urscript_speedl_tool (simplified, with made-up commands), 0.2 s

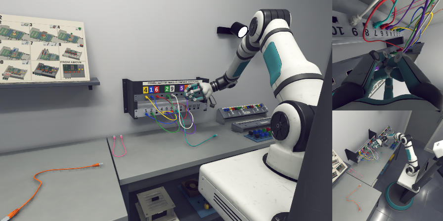R 122 200 984, -91 42 6, -41 -82 -40, 9, tips 0 1 139, -14 4 115, 5 16 141, -7 18 142, 21 7 90. Base. Camera 1308, 0 27 96, 100 -2 0

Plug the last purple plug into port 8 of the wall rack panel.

speedl(in_tool([0.000, 0.000, 0.000, 0.00, 0.00, 0.00]), a=5)
rq_move(255)
set_thumb([0.000, 0.000, 0.000])
set_index([0.000, 0.000, 0.000])
set_middle([0.000, 0.000, 0.000])
set_ring([0.000, 0.000, 0.000])
set_little([0.000, 0.000, 0.000])
set_base([0.000, 0.000, 0.00])
